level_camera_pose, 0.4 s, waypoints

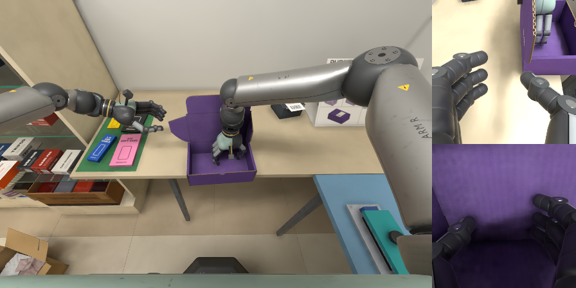R 49 575 410, -1 100 -1, -100 -1 -8, 68, tips 0 -44 145, 23 42 147, 0 42 146, -23 41 146. L -208 432 471, 87 48 15, 8 16 -98, 40, tips 0 29 145, 23 -28 146, 0 -28 146, -23 -28 147. Base. Head 0 50. Camera 593, 0 77 64, 100 0 0
R512644353499600499400499492068t500500500i500500500m500500500r500500500 L448608368587548515508516402040t500500500i500500500m500500500r500500500 B500500500 E500500

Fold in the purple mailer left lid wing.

R513647352500600497400500493071i500501500m500501500r500503501 L449608373590544507507501400040
